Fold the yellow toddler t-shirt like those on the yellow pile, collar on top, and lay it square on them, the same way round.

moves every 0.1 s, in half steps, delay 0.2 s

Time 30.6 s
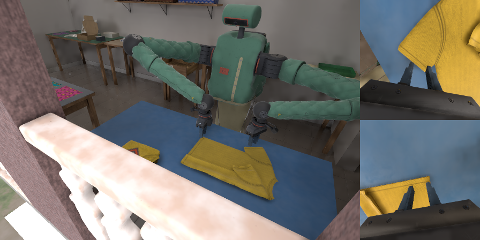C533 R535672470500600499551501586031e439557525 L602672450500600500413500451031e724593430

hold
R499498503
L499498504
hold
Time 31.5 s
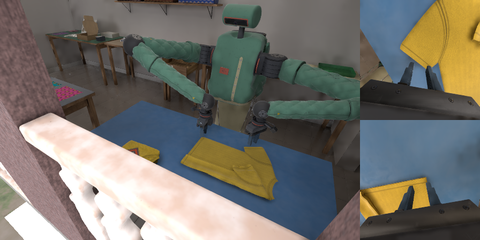C533 R536672471500600500551501586031e439558525 L603672452500600500412500453031e724594430

R499520503 L503520501
R501522502 L504520499
R501522502 L504520499
R501518502 L503518501
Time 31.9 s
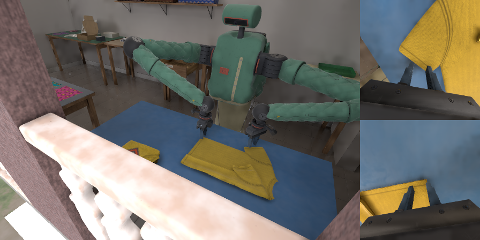C533 R536676471500600500551500586031e439560524 L604676452500600500412500453031e724595430

R499512503 L501512502
R499506504 L501506502
R499502504500500500497 L501500502500500500497
R499502503500500500509
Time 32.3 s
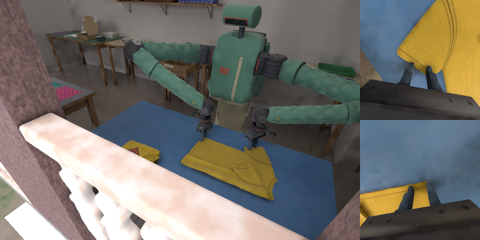C533 R536680471500600499551501586031e439563523 L604680451500600500412500453031e725597431

hold
hold
hold
hold
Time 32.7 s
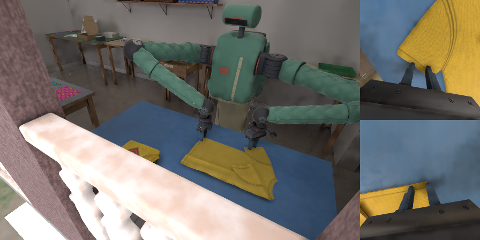C533 R536680471499600499551501586030e439563523 L604680451500600500412500453029e725597431

hold
R498502501502500499490 L498500501500500500494
R497502497502500499490 L496500499500500500490
R496502495499500498494e503502497 L494500500
R496502495499500498490e503502497 L491500499500500500490e486496490
R497502497e502508495 L491500499
